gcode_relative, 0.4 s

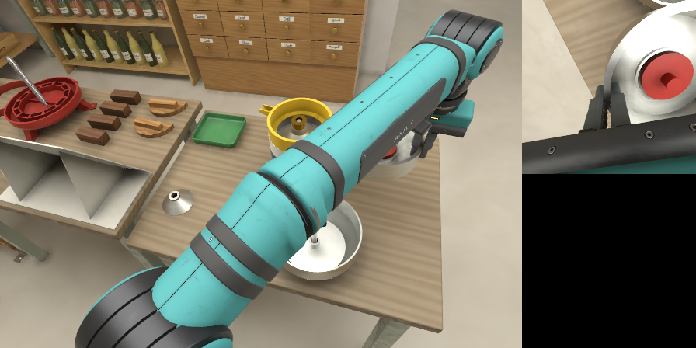R 749 -519 216, 0 0 -100, 25 97 0, 6. Camera 274 -343 721, 60 20 -78, 18 -98 -12

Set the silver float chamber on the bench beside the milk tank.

G91 G1 X2.2 Y-9.1 Z-93.1 A0.0 B0.0 C0.0 S0.5
